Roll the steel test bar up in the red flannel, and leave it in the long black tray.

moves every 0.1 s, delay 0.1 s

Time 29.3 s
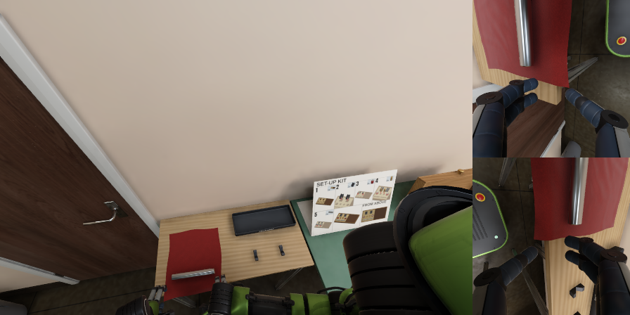C549 R484728282486583554480444580037t500472645i512527647m488527647e571652257 L426728273497583555504555417038t500529646i512473647m488473647e465642185

R493524496507500502500 L505523500508500500500
R496521503 L502519505
R497516509 L499514510
R498510512 L499508513
R498504512t500503501i500496500m500496500 L498503513t500495500i500505500m500505500
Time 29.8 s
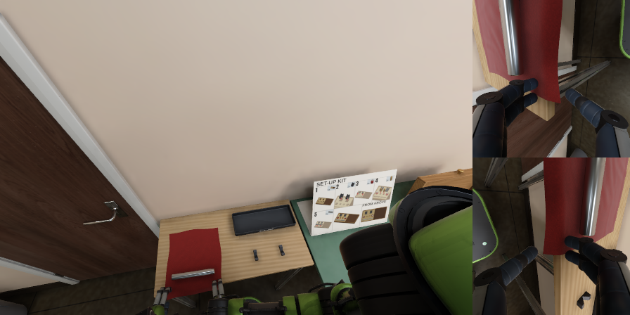C549 R480736281485576563481436574037t500472645i512527647m488527647e567653260 L428737274497577564504564423038t500529646i512473647m488473647e465642185

R499501508t500504501i500495500m500495500 Lt500494500i500506500m500506500
R500498504t500504500i500495500m500495500 L499498503t500494500
R501497500t500505500i500495500m500495500 L500497500t500494500i500506500m500506500
R501497498t500506500i500495500m500495500 L500497498t500494500i500506500m500506500
R501497497i500495500m500495500 L500497497t500494500i500506500m500506500
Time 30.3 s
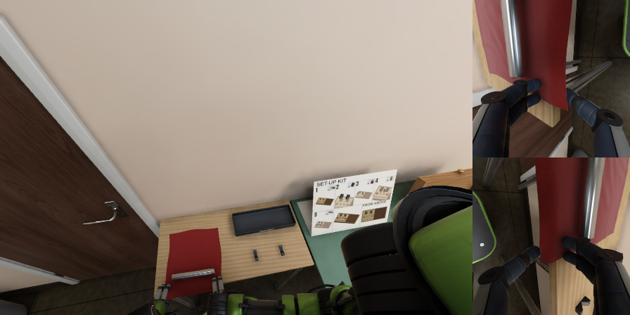C549 R480737284484577562481436574029t500477645i512522647m488523647e566653259 L428737277497577564504564423026t500522646i512479647m488479647e463643187

R501497497t500505500i500495500m500494500 L500497496t500494500i500506500m500507500
R501497496t500506500i500495500m500494500 L500497496t500494499i500507499m500507499
R501497496i500494500m500494500 L501497496t500494500i500507499m500507499
R501497496t500505500i500494500m500494500 L501498496t500495500i500507499m500507499
R501497497t500506500i500494500m500493500 L500498496t500495500m500507499
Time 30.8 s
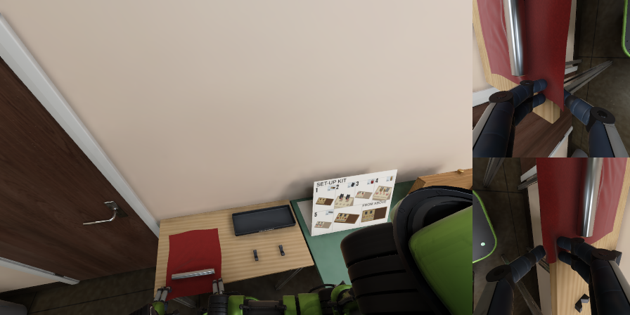C549 R480736283484577562481436574015t500484646i512516647m488517647e567653259 L428736276497577564504564423011t500514645i512486647m488485647e464642186

R501498497i500494500m500493500 L500498497t500495500i500506500m500506500
R501498497t500506500i500494500m500493499 L500497497t500495500i500506500m500506500
R501498497t500506500i500494500m500492499 L500498497t500495500i500506499m500507499
R501499497t500506500i500493500m500492499 L500499496t500499500i500507499m500508499
R501499497t500506500i500493499m500493499 L500499497i500508499m500508499
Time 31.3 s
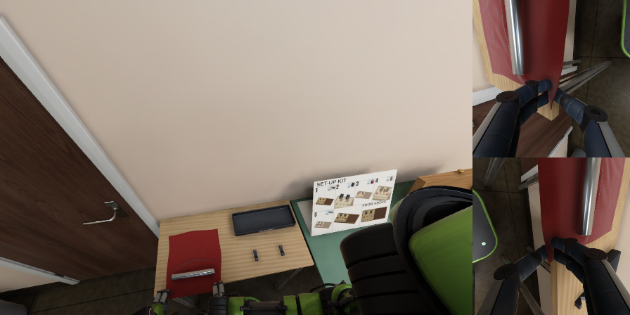C549 R481735282484577562481436574000t500493646i512508647m488509648e568653260 L428735275497577564504564423000t500507646i512492648m488492648e466641185

R500498498t500502499i500497499m500497499 L500498498t500498500i500505499m500505499
R500495501497500499500t500513494i500488495m500488495 L500496501497500500500t500487495i500511495m500511495
R499491503494500498500t500523487i500480490m500480490 L500492503494500500500t500477487i500518490m500518490
R498485507490500498500t500529481i500475486m500475486 L499486508490501500500t500471481i500524486m500524486
R498482510488500497500 L498482511488500500500
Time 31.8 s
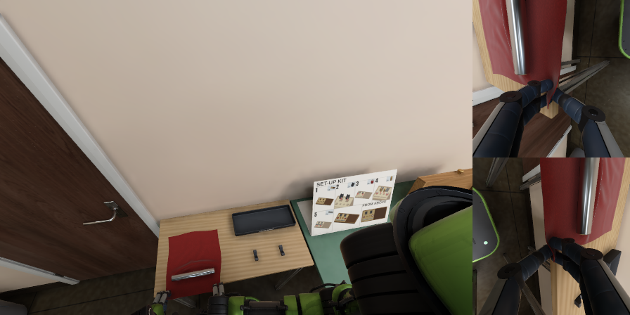C549 R481734282485578560481438576000t500495646i512505648m488505648e568653259 L428734274497578562504562422000t500505646i512495648m488496647e465641185

R499486509491500498500m500477487 L498486509490500500500t500474483
R499492506 L499491506m500521488
R500497502
L500499500
R501499499500500500500
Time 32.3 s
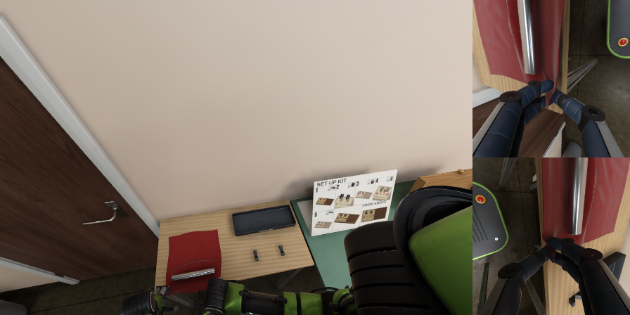C549 R480729284487585552479447582000t500497645i512504647m488504647e567653256 L428729277497585553504553415000t500503645i512496647m488497647e459644187

hold
R500500500 L500499500
R499495504496500499500 L499494504497500500500
R498487510492500498500 L499486509492501499500
R497482520488500497500 L497482517488501499500
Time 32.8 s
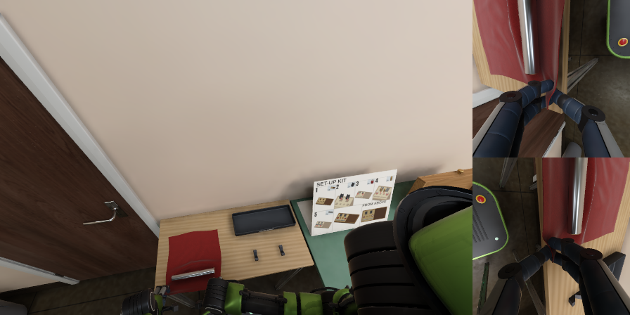C549 R480729284487585551479447582000t500497645i512504647m488504647e567653257 L428729277497585552504553415000t500503645i512496647m488497647e458644187

R495482528487500497500 L496482526487501499500
R495487535488500497500 L495487533488500499500i500522488
R494493538490500497500 L495492537489500500500
R495501537492500497500 L495500536490500500500
R495507534493500497500 L496506534492500500500
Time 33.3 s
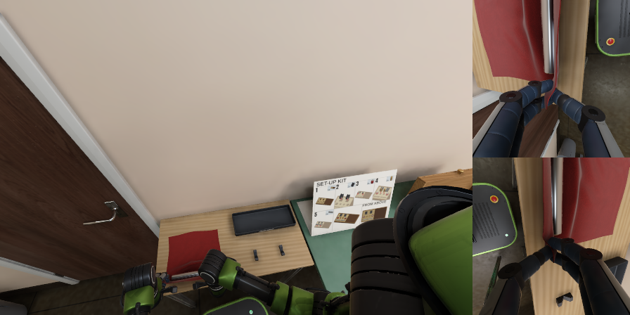C549 R479723293490592537477461589000t500497645i512504647m488504647e558654255 L426723285499592540504540408000t500503645i512496647m488497647e451650200

R496512529494500498500 L496512529493500500500
R497516524494500498500 L497516524494500500500
R498519517494500498500 L498518517494500500500
R499519510494500498500 L499518511494500499500
R500516505495500499500 L500516505494500499500
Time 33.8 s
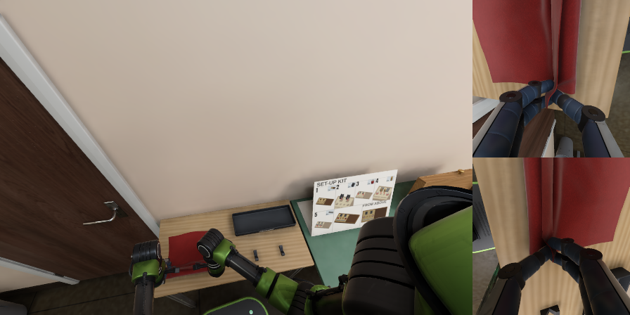C549 R477728306493596527476472593000t500497645i512504647m488504647e547655260 L425728298499596529504529404000t500503645i512496647m488497647e445654216

R501513501496500499500 L500513501495500500500
R501510499 L501510498
R501506497t500526483
L501504497
hold
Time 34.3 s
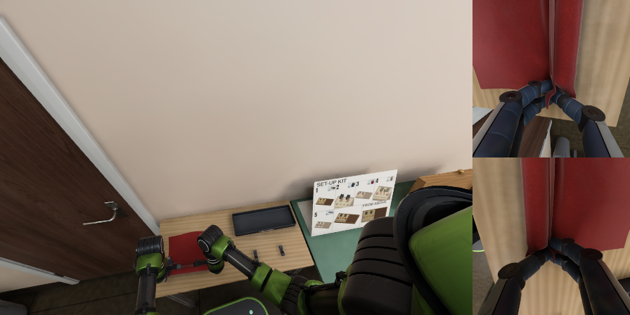C549 R477733308494597522476477594000t500497645i512504647m488503647e544655262 L424733299499597523504523403000t500503644i512496647m488497647e444655222

hold
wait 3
R501503499t500525484i500477488m500479488 L500502498t500476485i500521489m500520489
R502502499t500515490i500486492m500487492 L499500498t500485491i500513493m500512493
R507500501501500500500t500499498i500500498m500501498 L495499498501500500500t500501498i500499498m500498498
R512497502504500501500t500488501i500509500m500510500 L489496498503500500500t500512501i500491500m500489500
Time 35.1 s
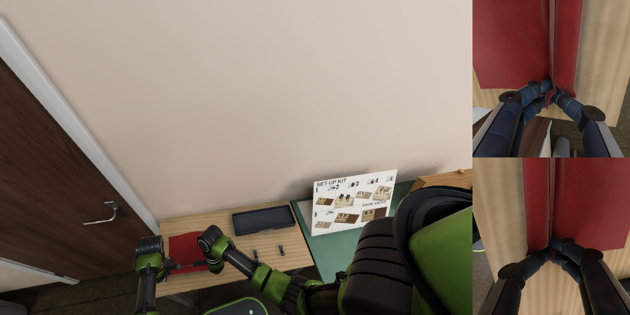C549 R477733308494597522476477594000t500497644i512505647m488503646e543655263 L424733300499597523504523403000t500503644i512495646m488497647e444655222

R516490504506500501500t500486501i500511500m500512500 L485489499507500500500t500514501i500489500m500488500
R518482504509500502500t500486502i500510500m500512501 L483481499509500501500t500514502i500491501m500488501
R516476503509500502500t500490501i500505500m500506500 L486476498510500501500t500506501i500496501m500495501
R513475502509500502500t500498500i500501500m500501500 L491475498510500501500t500501500i500499500m500499500
R513481507507501502500t500502500m500499500 L503478498510499501500t500494499i500504499m500505499
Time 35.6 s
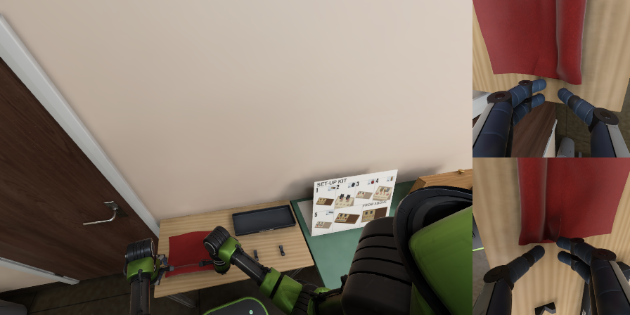C549 R483727309492595530476469592017t500481646i512516646m488516646e550655258 L419727299499595532504532405016t500518646i512485647m488484647e446654218

R515488515505502501500 L517482498512499501500t500497500i500502500m500503500
R519493523503503501500 L530487498515497502500t500495498i500504499m500504499
R522494528502504500500t500501500 L539491497518497502500t500501500i500499500m500499500
R525495530502504500500 L544495497520496502500t500500501i500500501m500499500
R525495530502505500500 L545498497521497501500i500499501
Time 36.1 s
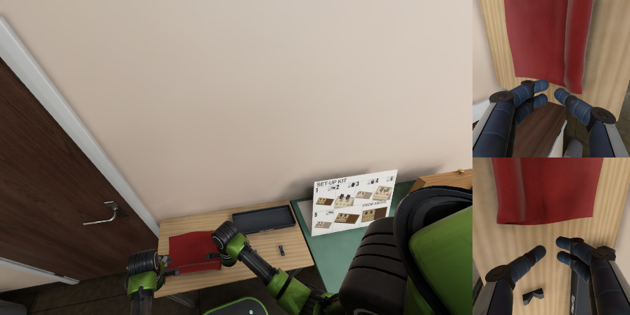C549 R489723317492593536480463591014t500484645i512515646m488515646e554655254 L427721299496587549505550413009t500513644i512487646m488488646e448652206

R524495528503504500500 L546500497522497501500
R521495526503504500500 L545500497522497501500
R518496522502503500500 L542501498520497501500
R516497519502503500500 L538501498518497501500
R514498516 L532502498515498500500
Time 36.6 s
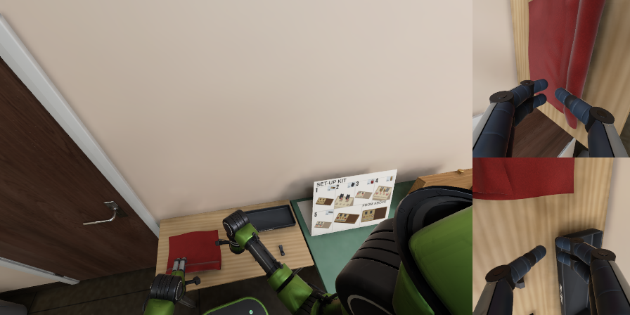C549 R498721328493592539485461591014t500484645i512515646m488515646e552655255 L444720300490569571508572431010t500514646i512487647m488487646e439647190

R512498513501502500500 L526501498513499500500
R508498509 L517500498
L509500499
hold
L501500499501500500500
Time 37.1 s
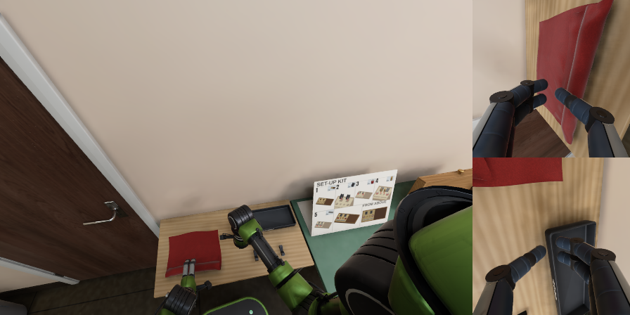C549 R502720333494592540487460591014t500484645i512515646m488515646e551655255 L453721299489559580508581442010t500514646i512487647m488487646e427645189

hold
hold
L500500500500500500500
L500504502
L500511506
L499515513
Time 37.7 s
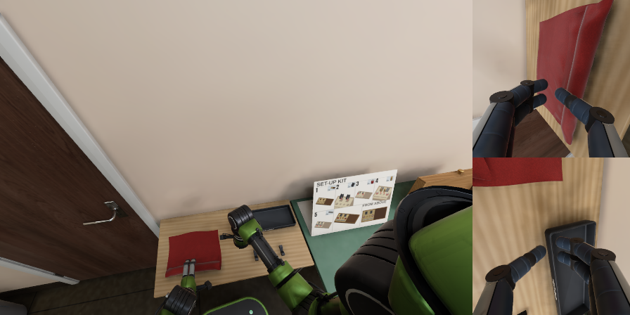C549 R502720333494592540487460591014t500484645i512515646m488515646e551655255 L452721299489559580508581442010t500514646i512487647m488487646e427645190

L497516521
L496511529
L496506535
L495503537t500502500
L495503536t500505501
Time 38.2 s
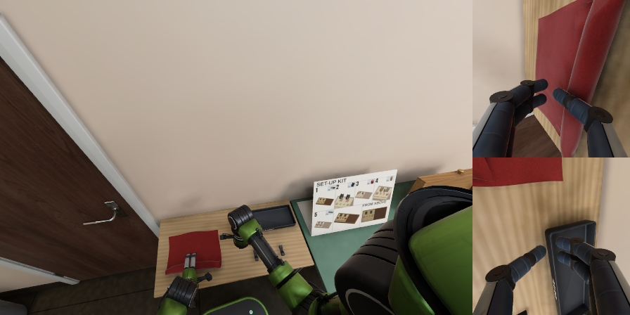C549 R502720333494592540487460591014t500484645i512515646m488515646e551655255 L451726308489558580509581442007t500510645i512487647m488487646e433649196

L495502533t500506501
L495502529t500507502
L496503525t500507502
L496504521t500507502
L497502515t500506501
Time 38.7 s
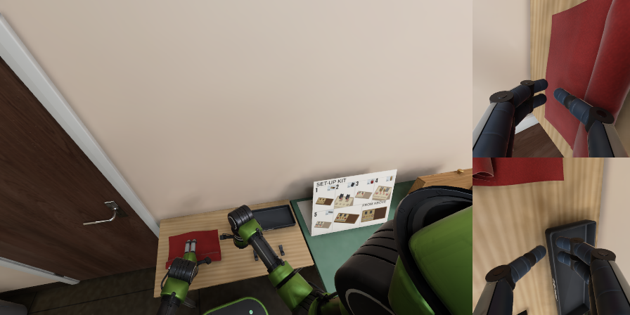C549 R502720333494592540487460591014t500484645i512515646m488515646e551655255 L449725322489559580509580441009t500513645i512487647m488487646e438652207

L498498509501499501500
R500500500 L499493501
L501486494
L502484483t500501500
L504488471t500497500
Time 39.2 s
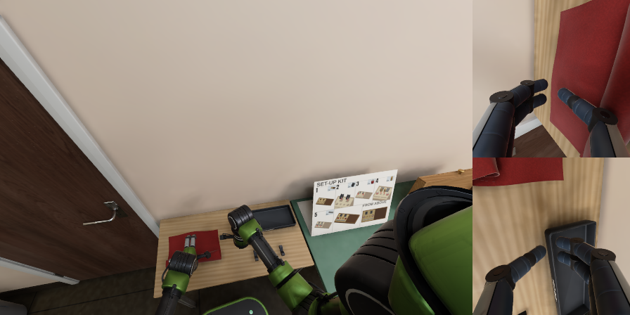C549 R502720332494592540487460591014t500484645i512515646m488515646e551655255 L449724325488560579509580441014t500518646i512487647m488487646e439653209

L505494463t500496499
L506498462
L505499470
Lt500499500
hold
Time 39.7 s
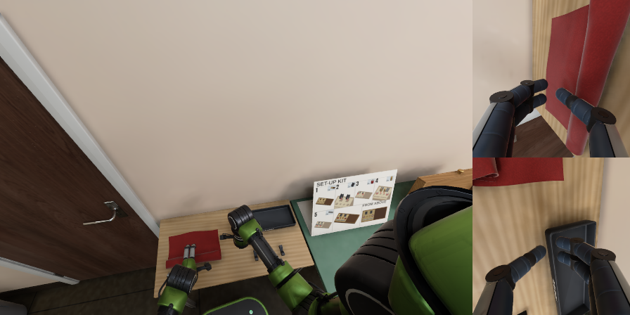C549 R502720333494592540487460591014t500484645i512515646m488515646e551655255 L451721313488559580509581441011t500515645i512487647m488487646e435650199

hold
L500500499
hold
hold
hold
hold
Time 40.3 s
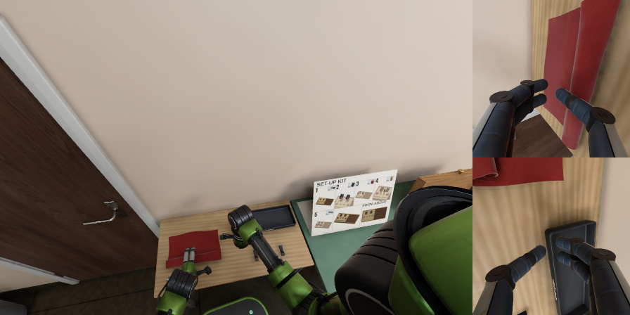C549 R502720333494592540487460591014t500484645i512515646m488515646e551655255 L451721311488559580509581442011t500514646i512487647m488487646e434649197

L501499498
hold
hold
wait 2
L500508499
L500516501
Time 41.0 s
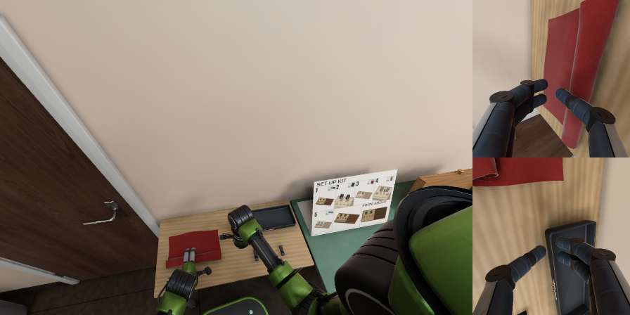C549 R502720333494592540487460591014t500484645i512515646m488515646e551655255 L451720310488559580508581442011t500514646i512487647m488487646e434649197

L498518510
L497514522
L496508532
L495504537
L495503538t500505502
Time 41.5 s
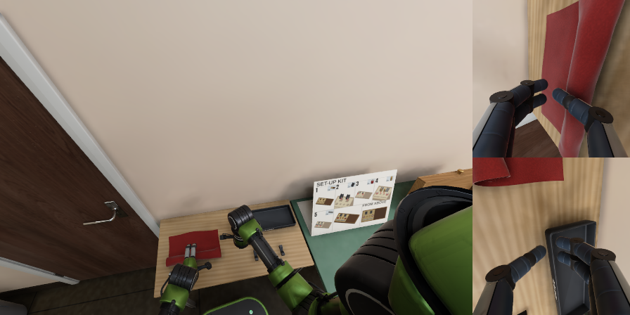C549 R502720333494592540487460591014t500484645i512515646m488515646e551655255 L450726316488559580509581442006t500510644i512487647m488487646e436651202

L495502536t500507502
L496502532
L496502528501500499500t500508502
L497503523t500508503
L497503518t500508503
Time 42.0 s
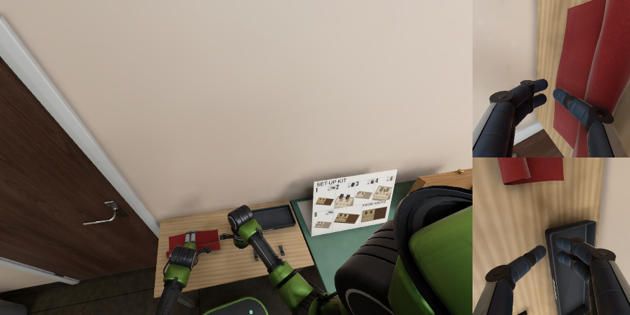C549 R502721333494592540487460591014t500484645i512515646m488515646e551655255 L448725331488559580509580441008t500512645i512487647m488487646e440654215

L498500512t500508502
L499495505
L501489497
L502484489t500503500
L504486476t500499499
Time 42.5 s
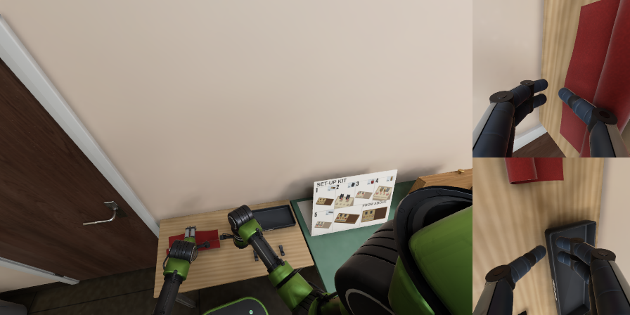C549 R502720332494592540487460591014t500484645i512515646m488515646e551655255 L447723334489559580509580441016t500519647i512487647m488487646e441654218

L505491465t500495499
L505497460t500495499
L505499464
L504499475
hold
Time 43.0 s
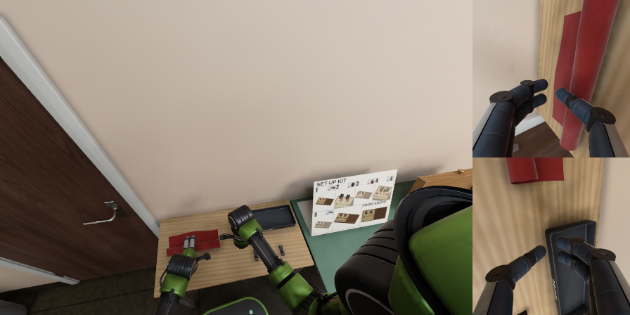C549 R502720333494592540487460591014t500484645i512515646m488515646e551655255 L449721322488559580509581442011t500515646i512487647m488487646e438652207

hold
hold
hold
L500500499
L500505502
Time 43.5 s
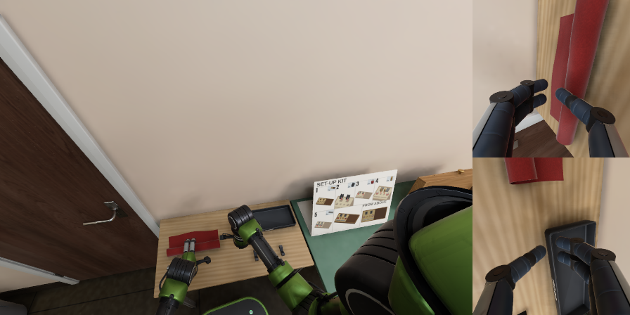C549 R502720332494592540487460591014t500484645i512515646m488515646e551655255 L450720320489559580509581442011t500515646i512487647m488487646e437652203

L499513507
L498518517500500501500
L496516528
L495510537
L494505541
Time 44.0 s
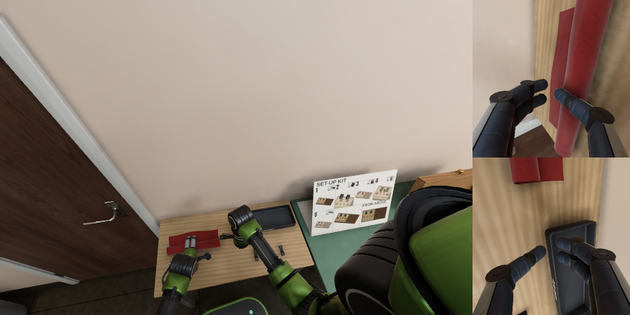C549 R502720333494592540487460591014t500484645i512515646m488515646e551655255 L449725325488558580509581442009t500512645i512487647m488487646e439653209

L494503541
L494503537t500506502
L495503532t500507502
L496503525t500509503
L497501518t500509503
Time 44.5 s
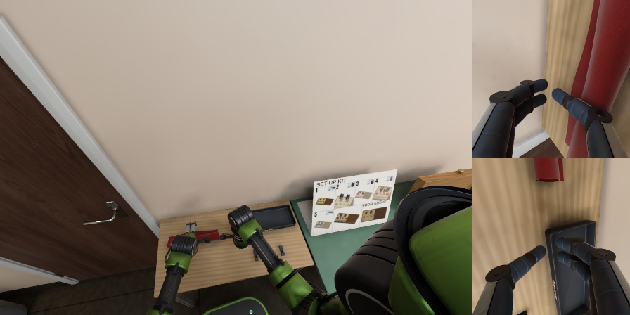C549 R502720333494592540487460591014t500484645i512515646m488515646e551655255 L446725341488559580508581442006t500510644i512487647m488487646e442655224

L498498511t500509502
L499493503
L501487495
L502485483
L504488472t500498500
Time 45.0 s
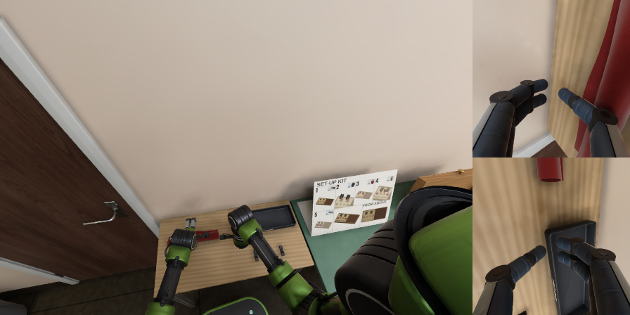C549 R502721332494592540487460591014t500484645i512515646m488515646e551655254 L446723344488559580509580441015t500519647i512487647m488487646e442655227

L505494464t500495499
L505498464
L504499471
hold
hold
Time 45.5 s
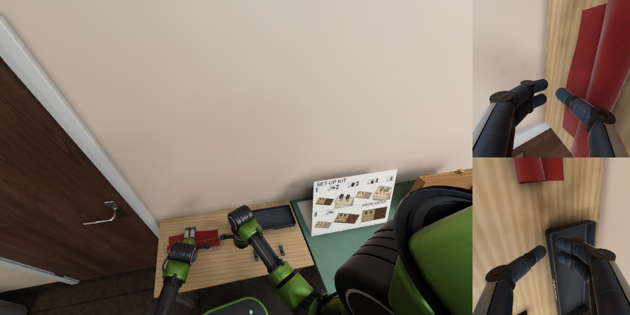C549 R502720333494592540487460591014t500484645i512515646m488515646e551655255 L448721332488559580508581442011t500515646i512487647m488487646e441654216

hold
hold
hold
L502503490
L503508483
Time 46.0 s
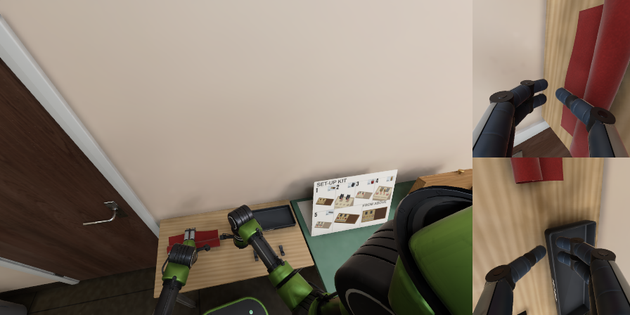C549 R502720332494592540487460591014t500484645i512515646m488515646e551655255 L448721331488559580508581442011t500515646i512487647m488487646e440654214

L503514482
L502517489
L499514505
L497508521
L495504531499501500500
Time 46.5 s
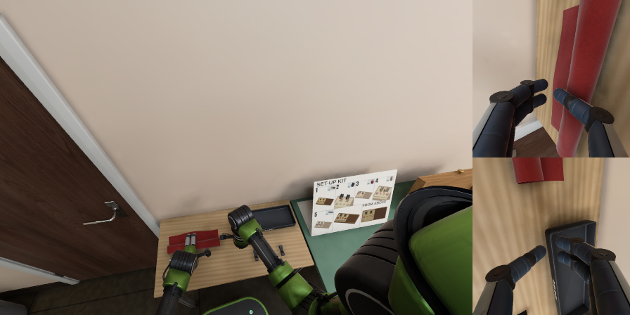C549 R502720333494592540487460591014t500484645i512515646m488515646e551655255 L448725328488558580508581442007t500511644i512487647m488487646e440653212

L495502535t500505502
L495503532t500506502
L496502528t500507503
L497503523t500508503
L497503518t500509502
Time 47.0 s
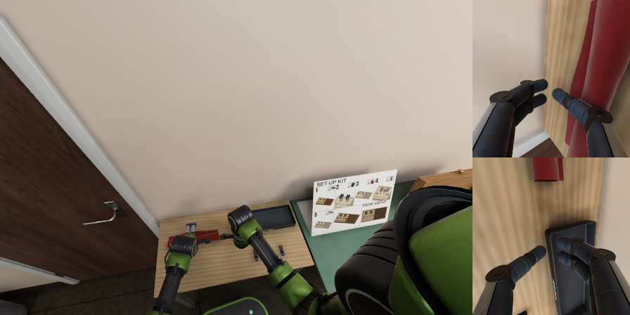C549 R502721333494592540487460591014t500484645i512515646m488515646e551655255 L447725340489559580508581441006t500510644i512487647m488487646e442655223

L498499512
L499495506t500508501
L500490498
L501485491
L503486479t500500501
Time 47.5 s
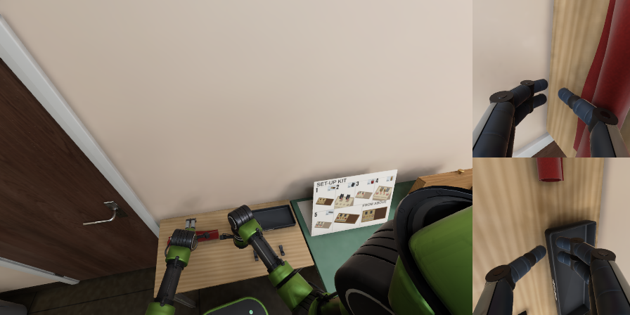C549 R502721332494592540487460591014t500484645i512515646m488515646e551655255 L446723344489560579508580441015t500519646i512487647m488487646e442655227

L504490471t500496499
L505496467t500495499
L504498470
L503499479
Lt500499500
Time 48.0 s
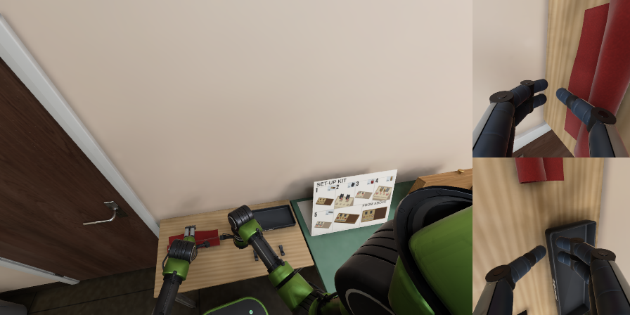C549 R502720333494592540487460591014t500484645i512515646m488515646e551655255 L448720334489559580508581441011t500515646i512487647m488487646e441654217

hold
hold
hold
hold
L501503491
L502508483
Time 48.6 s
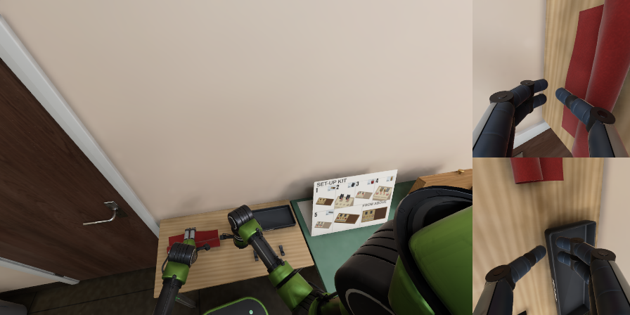C549 R502720332494592540487460591014t500484645i512515646m488515646e551655255 L448720332489559580508581441011t500515646i512487647m488487646e440654214

L503514479
L502518484500499500500
L500514502
L497509520
L496504532
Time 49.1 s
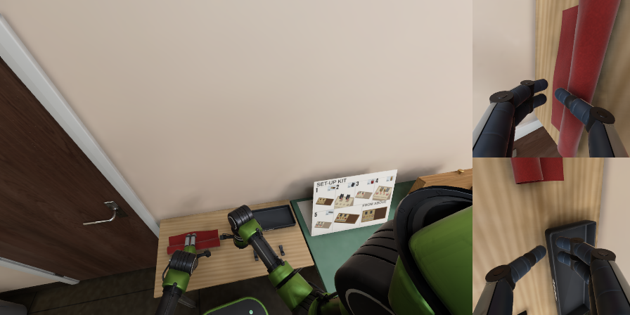C549 R502720333494592540487460591014t500484645i512515646m488515646e551655255 L448725327488559580508581442008t500512645i512487647m488487646e440653211

L495502536
L495502534t500506502
L496502529t500507502
L496503524t500508502
L497503519t500509502
